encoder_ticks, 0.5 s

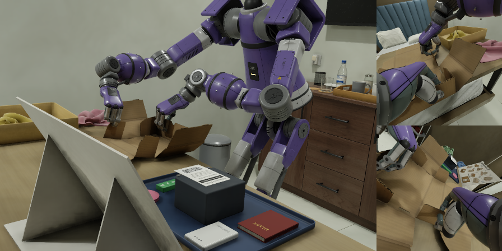R joints 71 19 -37 60 69 -72 -71, 607 -95 56, 17 -2 -98, 12 99 0, 0, tips 18 40 106, 19 54 108, 7 44 63, -10 41 57. L joints 56 25 -68 115 11 -72 79, 419 -62 48, -3 -37 -93, -100 7 0, 0, tips 15 -40 123, 21 -52 125, 3 -51 124, -12 -50 121. Torso joints 460. Base. Camera 1156 1148 417, -56 -79 -25, -82 57 4
2861,2260,1627,2725,2835,1233,1242,0,18,40,106,19,54,108,7,44,63,-10,41,57,2682,2334,1270,3359,2177,1233,2952,0,15,-40,123,21,-52,125,3,-51,124,-12,-50,121,460,0,0,2048

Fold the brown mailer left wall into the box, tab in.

2828,2295,1631,2817,2833,1212,1298,0,21,62,90,24,33,91,7,45,62,-10,43,55,2681,2332,1269,3356,2176,1233,2952,0,16,-73,105,19,-24,109,4,-43,119,-12,-45,119,460,0,0,2048
